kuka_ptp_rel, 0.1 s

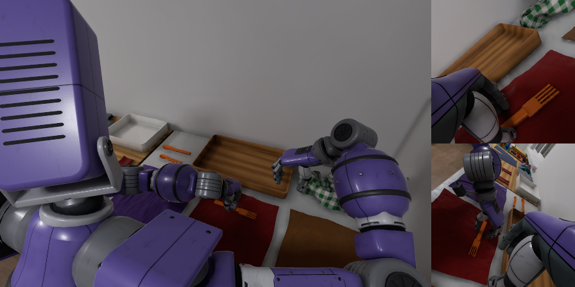R joints 97 69 -46 94 114 -90 -55, 475 -308 973, 0 0 -100, 17 99 0, 45, tips 15 17 124, 21 76 126, 4 77 125, -12 77 122. L joints 86 2 -76 102 17 -98 72, 466 -137 804, 3 0 -100, -99 16 -3, 31, tips 15 -23 124, 21 -69 125, 4 -69 125, -13 -70 122. Torso joints 344. Base. Camera -10 -309 1468, 71 34 -61, 41 -91 -3

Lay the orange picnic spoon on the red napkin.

L: PTP_REL {A1 0.12, A2 -0.04, A3 0.15, A4 0.12, A5 0.12, A6 -0.23, A7 -0.07}
L: GRIP(30.4)
